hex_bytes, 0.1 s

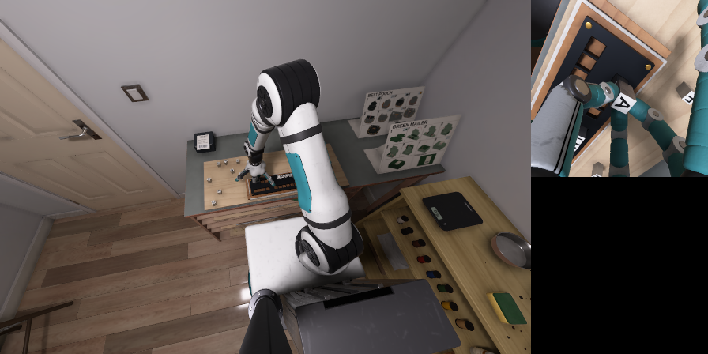R -48 827 474, -1 100 0, 15 1 99, 14, tips 0 -14 146, 97 -32 141, 9 14 147, -8 11 145, -97 -31 142. Base. Head -10 60. Camera 1747, 0 87 50, 100 0 0

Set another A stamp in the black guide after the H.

7AA83882680680582BFFF8008008007EB8078178067F37FF800800800800800800800800800800800
